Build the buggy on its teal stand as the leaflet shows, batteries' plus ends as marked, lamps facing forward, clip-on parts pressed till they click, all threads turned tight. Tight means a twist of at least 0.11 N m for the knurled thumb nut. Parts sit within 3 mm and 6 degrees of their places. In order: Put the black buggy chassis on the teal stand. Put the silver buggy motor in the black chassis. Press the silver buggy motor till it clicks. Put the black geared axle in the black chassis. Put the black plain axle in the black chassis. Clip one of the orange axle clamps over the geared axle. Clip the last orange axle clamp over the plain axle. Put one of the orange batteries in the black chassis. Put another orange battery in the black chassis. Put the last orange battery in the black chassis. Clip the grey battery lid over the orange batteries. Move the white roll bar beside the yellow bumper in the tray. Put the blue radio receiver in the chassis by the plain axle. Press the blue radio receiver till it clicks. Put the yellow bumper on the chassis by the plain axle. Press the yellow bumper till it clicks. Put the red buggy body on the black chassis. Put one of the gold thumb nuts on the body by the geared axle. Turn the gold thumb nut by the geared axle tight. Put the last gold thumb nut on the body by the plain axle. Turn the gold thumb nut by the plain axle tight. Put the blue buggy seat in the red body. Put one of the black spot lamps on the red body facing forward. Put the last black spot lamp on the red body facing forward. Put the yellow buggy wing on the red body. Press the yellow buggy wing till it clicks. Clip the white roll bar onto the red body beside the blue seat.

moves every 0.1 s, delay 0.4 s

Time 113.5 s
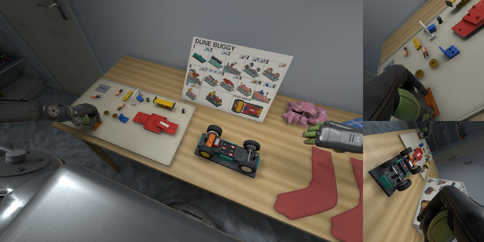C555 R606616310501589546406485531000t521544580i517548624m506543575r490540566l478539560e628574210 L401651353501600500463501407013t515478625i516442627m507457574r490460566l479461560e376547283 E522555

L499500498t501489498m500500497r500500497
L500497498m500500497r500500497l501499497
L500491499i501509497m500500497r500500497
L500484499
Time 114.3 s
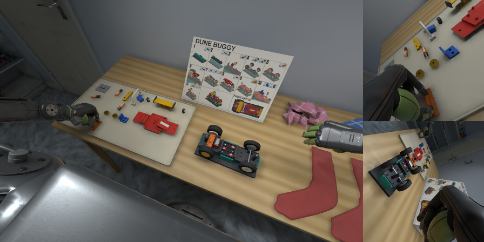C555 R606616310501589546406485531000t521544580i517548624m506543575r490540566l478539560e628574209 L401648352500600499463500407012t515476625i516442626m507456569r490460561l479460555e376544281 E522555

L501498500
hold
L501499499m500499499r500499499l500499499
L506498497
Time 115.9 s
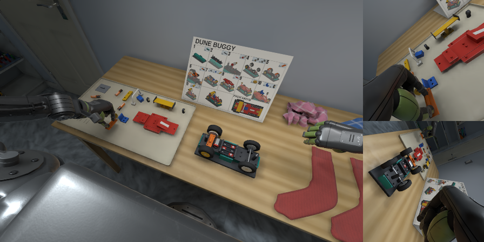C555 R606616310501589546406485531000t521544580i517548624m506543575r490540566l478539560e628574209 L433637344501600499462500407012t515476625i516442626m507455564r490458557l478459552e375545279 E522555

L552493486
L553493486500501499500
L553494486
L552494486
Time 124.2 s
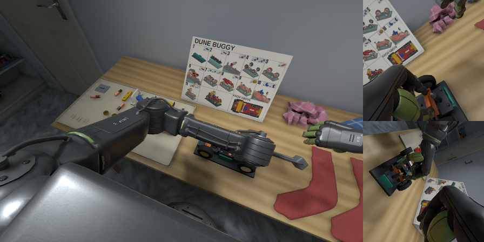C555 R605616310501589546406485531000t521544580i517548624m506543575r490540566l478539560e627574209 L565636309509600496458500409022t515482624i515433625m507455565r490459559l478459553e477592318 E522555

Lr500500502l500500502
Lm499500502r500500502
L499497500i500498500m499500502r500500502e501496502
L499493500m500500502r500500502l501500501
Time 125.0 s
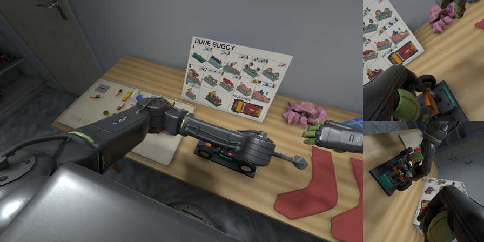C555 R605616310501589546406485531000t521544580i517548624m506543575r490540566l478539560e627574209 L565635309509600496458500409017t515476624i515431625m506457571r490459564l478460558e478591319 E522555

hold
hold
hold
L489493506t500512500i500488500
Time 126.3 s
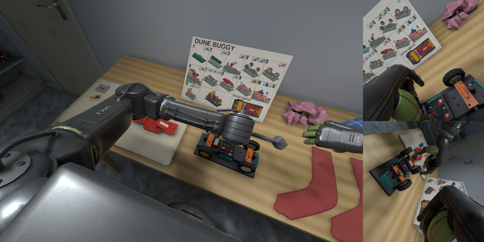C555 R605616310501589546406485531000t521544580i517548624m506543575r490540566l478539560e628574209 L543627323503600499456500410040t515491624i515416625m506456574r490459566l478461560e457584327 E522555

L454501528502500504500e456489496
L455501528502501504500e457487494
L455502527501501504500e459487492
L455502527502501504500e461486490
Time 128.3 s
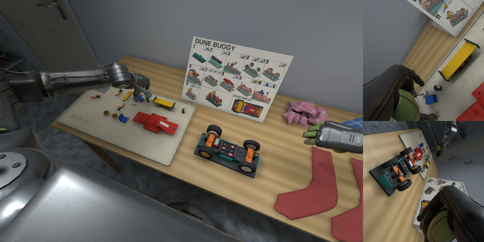C555 R606616310501589546406485531000t521544580i517548624m506543575r490540566l478539560e628574209 L449633383475596513452499412040t515491624i515416625m506456574r490459566l478461560e393561308 E522555

L458504525502500504500
L463504523502500503500
L472506517502501502500
L482509511502501502500
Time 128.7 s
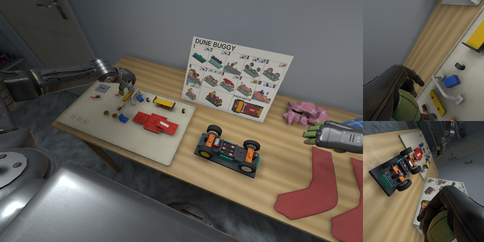C555 R606616310501589546406485531000t521544580i517548624m506543575r490540566l478539560e628574209 L428636397470594517450499413040t515491624i515416625m506456574r490459566l478461560e392561308 E522555

L492506505
L498501500
hold
hold
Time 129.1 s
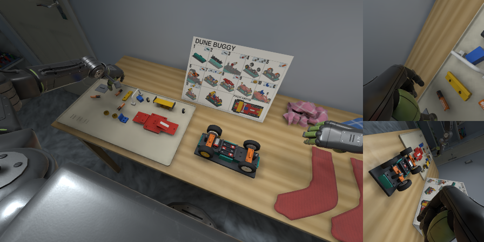C555 R606616310501589546406485531000t521544580i517548624m506543575r490540566l478539560e628574209 L415639405467592519450499414040t515491624i515416625m506456574r490459566l478461560e394563310 E522555

hold
hold
L501499499
L502499499
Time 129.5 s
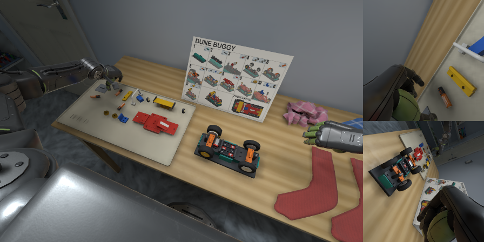C555 R606616310501589546406485531000t521544580i517548624m506543575r490540566l478539560e628574209 L415640405466592519450500414040t515491624i515416625m506456574r490459566l478461560e395564310 E522555

hold
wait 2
L501507499
L502516499
L502520499
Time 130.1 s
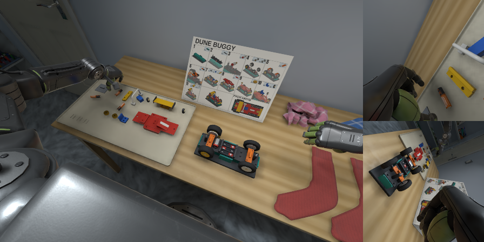C555 R606616310501589546406485531000t521544580i517548624m506543575r490540566l478539560e628574209 L415640405466592519450500414040t515491624i515416625m506456574r490459566l478461560e395564310 E522555

L502518499500501500500
L501514499e507504506
L500510498
L500506499
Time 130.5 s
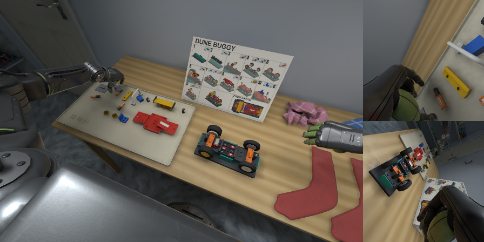C555 R606616310501589546406485531000t521544580i517548624m506543575r490540566l478539560e628574209 L416647405466592519449499414040t515491624i515416625m506456574r490459566l478461560e397566311 E522555

L500506499
L500503499
L500501499
hold
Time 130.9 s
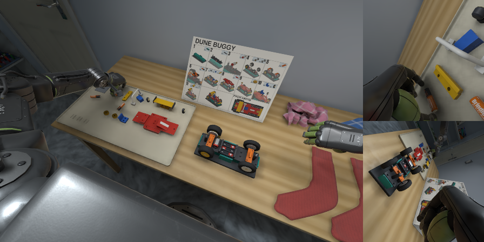C555 R606616310501589546406485531000t521544580i517548624m506543575r490540566l478539560e628574209 L416651405466592519449499414040t515491624i515416625m506456574r490459566l478461560e399568312 E522555

Lt500493500i500505500
hold
Li500505500
Lt500496500i500505500
Li500505500
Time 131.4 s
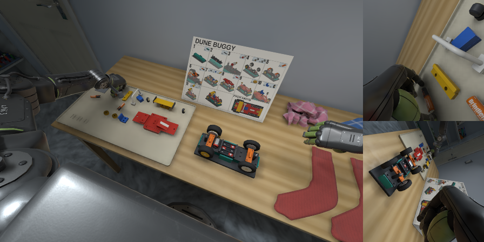C555 R606616310501589546406485531000t521544580i517548624m506543575r490540566l478539560e628574209 L416652405467592520449500414036t515488624i515417625m506456574r490459566l478461560e399569313 E522555

Lt500497500i500505500
Lt501499500i501502500
Lt501494499i501506499m500500498r500500498l501499498
Lt501492499i501508499m500500497r500500497
L500496499t501491499i501509499m500500497l501499497
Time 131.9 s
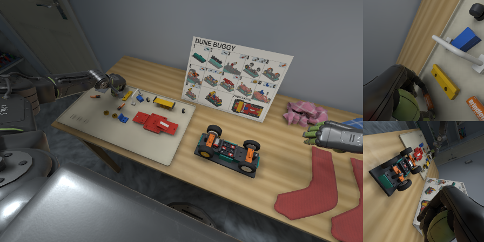C555 R606616310501589546406485531000t521544580i517548624m506543575r490540566l478539560e628574209 L416652405467592519449500414030t515484625i515421625m506456574r490459566l478461560e399569313 E522555

L500493499m500500497r500500497
L500487499i501509499m500500497r500500497l500500498
L500483499m500500497l500500498
L500477499t500491499m500500497r500500497l500500498
L501476499
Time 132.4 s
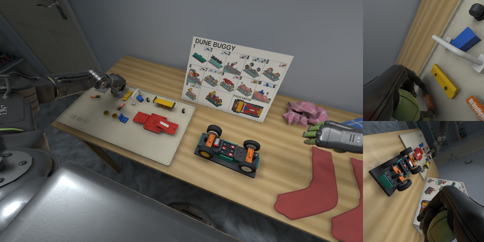C555 R606616310501589546406485531000t521544580i517548624m506543575r490540566l478539560e628574209 L416651405466592519449499414029t515483624i515422625m506456571r490459563l479460557e399568312 E522555

L500484499m500500497r500499497l500499498
L500493499
Lm500500497r500499497l500499498
hold
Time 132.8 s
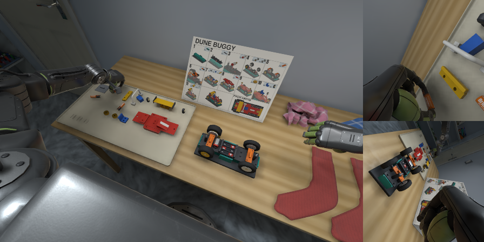C555 R606616310501589546406485531000t521544580i517548624m506543575r490540566l478539560e628574209 L416642405467592520449500414029t515483624i515422625m506456567r490459560l479460554e396565311 E522555

L500498499
L500492499m500499499r500499499l500499499
L500486499
L501488499
hold
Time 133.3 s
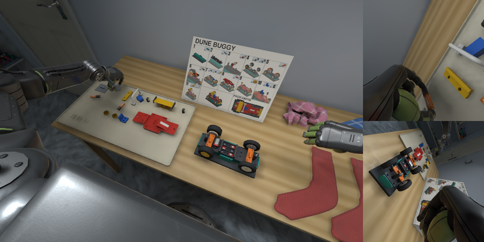C555 R606616310501589546406485531000t521544580i517548624m506543575r490540566l478539560e628574209 L416642405466592519449499414029t515483624i515422625m506456564r490458557l478459552e395564310 E522555

hold
L500499499
B499499500
B494493500
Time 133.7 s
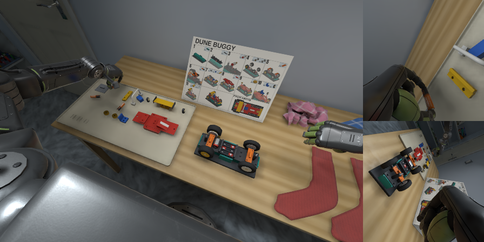C555 R606616310501589546406485531000t521544580i517548624m506543575r490540566l478539560e628574209 L416638405466592519449499414030t515483624i515422625m506455563r490458556l478458551e394563310 E522555

B484482500
B474471501
B467464501
B465462501
B467464501
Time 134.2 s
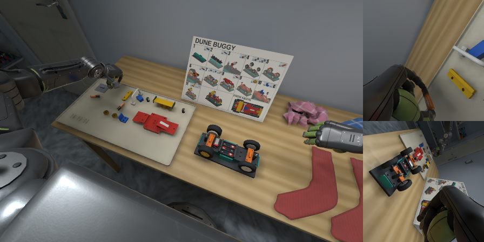C555 R606616309501589545406485531000t521544580i517548624m506543575r490540566l478539560e630573206 L416639404467592519449499414030t515483624i515422625m506455563r490458556l478458551e395562307 E522555

B475473501
B487485501
L498504505499500499500
hold
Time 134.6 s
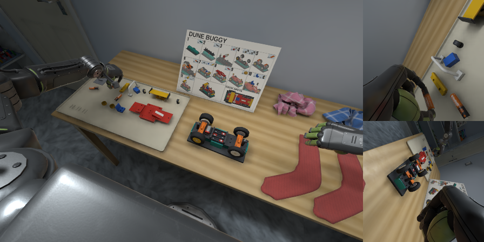C555 R606616309501589546406485531000t521544580i517548624m506543575r490540566l478539560e629574207 L416637405466592520449500414030t515483624i515422625m506455563r490458556l478458551e395563308 E522555

hold
hold
hold
hold
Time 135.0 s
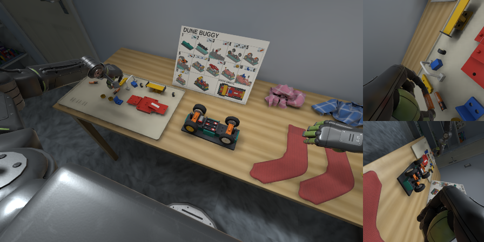C555 R605616310501589546406485531000t521544580i517548624m506543575r490540566l478539560e628574210 L416638406467592519449499414030t515483624i515422625m506455563r490458556l478458551e394563310 E522555

hold
hold
hold
hold
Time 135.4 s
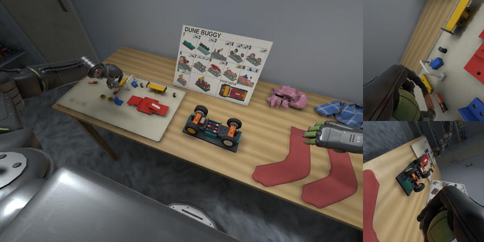C555 R606616310501589546406485531000t521544580i517548624m506543575r490540566l478539560e628574208 L416638405467592519449499414030t515483624i515422625m506455563r490458556l478458551e394563310 E522555

L513495492499495499500
L526492485499489498500
L537490482499485497500
L541491480499483497500
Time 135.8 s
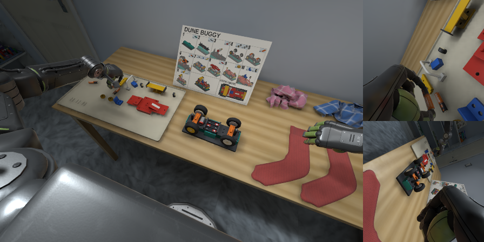C555 R606616310501589546406485531000t521544580i517548624m506543575r490540566l478539560e628574209 L416638405467592519449499414030t515483624i515422625m506455563r490458556l478458551e395563310 E522555

L544492479499482496500
L543493478499482496500
L543492478499482496500
L543493477499482496500e520505516
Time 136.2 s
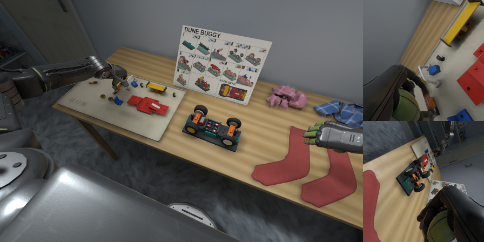C555 R606616310501589546406485531000t521544580i517548624m506543575r490540566l478539560e628574209 L428635399467594512464499407030t515483624i515422625m506455563r490458556l478458551e395563311 E522555

L543493478500482495500e523505517
L543493478500482496500e527507518
L543494477500482496500
L543494477500482496500
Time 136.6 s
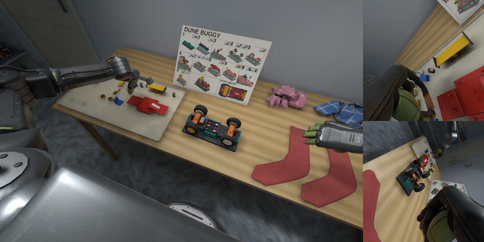C555 R606616310501589546406485531000t521544580i517548624m506543575r490540566l478539560e628574209 L446633390471596503490499401030t515483624i515422625m506455563r490458556l478458551e401566316 E522555

L543494477500482496500
L542495478501482496500
L542495478501482496500e540509514
L542495477501482496500e542508512
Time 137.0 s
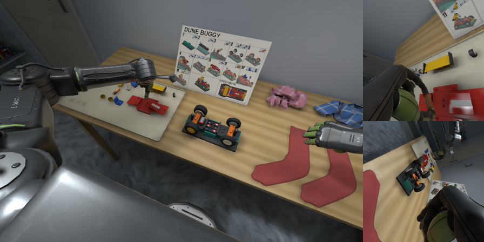C555 R606616310501589546406485531000t521544580i517548624m506543575r490540566l478539560e628574209 L465630380478597496516500401030t515483624i515422625m506455563r490458556l478458551e413569323 E522555

L542495477502482497500
L542495477502482497500e547505508
L542496477502482496500e546495508
L542495477502482496500e547489507
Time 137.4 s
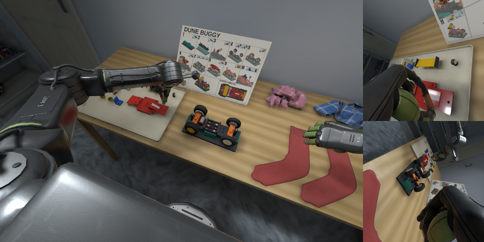C555 R605616310501589546406485531000t521544580i517548624m506543575r490540566l478539560e628574209 L484628370485599492542499409030t515483624i515422625m506455563r490458556l478458551e429574328 E522555

L542496477503482497500e549488504
L542497477503482497500e549486501
L542497477503482497500e551485497
L541498477503483497500e550487493
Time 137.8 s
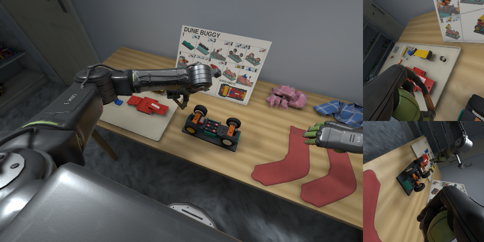C555 R605616310501589546406485531000t521544580i517548624m506543575r490540566l478539560e628574209 L505627359493599492567499426030t515483624i515422625m506455563r490458556l478458551e449573331 E522555

L538500479503484498500t502491499r500499499e546492489
L532503482503486498500e540495488
L521507488502490498500e528497490
L511510493501494499500e517497493
